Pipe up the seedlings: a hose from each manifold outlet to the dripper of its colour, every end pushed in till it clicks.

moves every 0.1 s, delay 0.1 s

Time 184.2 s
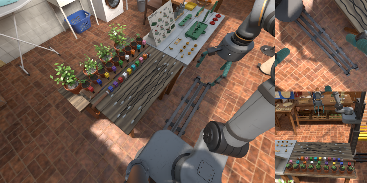C561 R592618344500600500422500563128e580539287 E539562

hold
B501500502
B503500507
B505500514
B508500521
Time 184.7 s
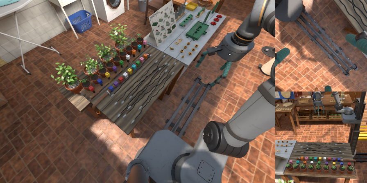C561 R592618344500600500422500563128e580539287 E539562

B511500527
B515499534
B518499540
B520499546
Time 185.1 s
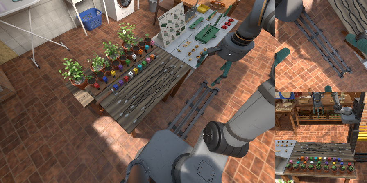C561 R592618344500600500422500563128e580539287 E539562

B523497552
B526496558
B530495563
B532492567
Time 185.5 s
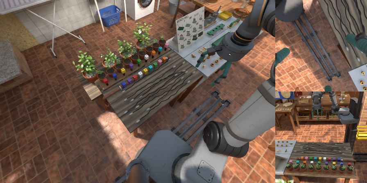C561 R592618344500600500422500563128e580539287 E539562

B534489571
B536487574
B538485578
B539482581
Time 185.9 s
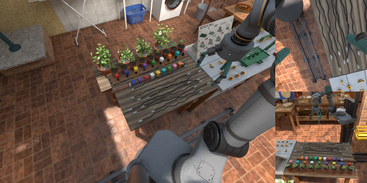C561 R592618344500600500422500563128e580539287 E539562

B539478582
B539474583
B538472584
B537470585
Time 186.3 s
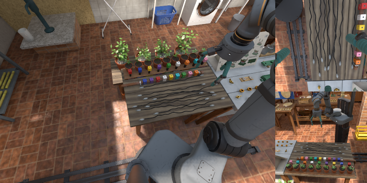C561 R592618344500600500422500563128e580539287 E539562

B534467585
B531465584
B529465583
B526465581
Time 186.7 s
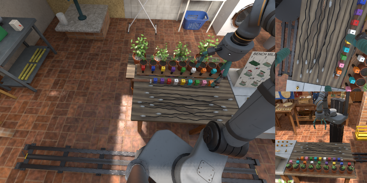C561 R592618344500600500422500563128e580539286 E539562

B522465578
B518465574
B515467571
B513469567
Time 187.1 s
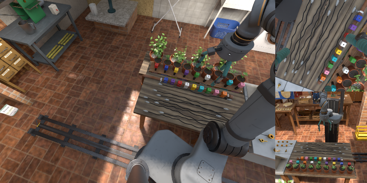C561 R592618344500600500422500563128e580539287 E539562

B510471563
B507473558
B505476553
B504480547
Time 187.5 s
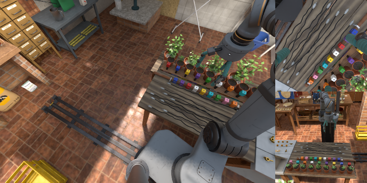C561 R592618344500600500422500563128e580539287 E539562

B503483541
B502485534
B501488528
B500491521
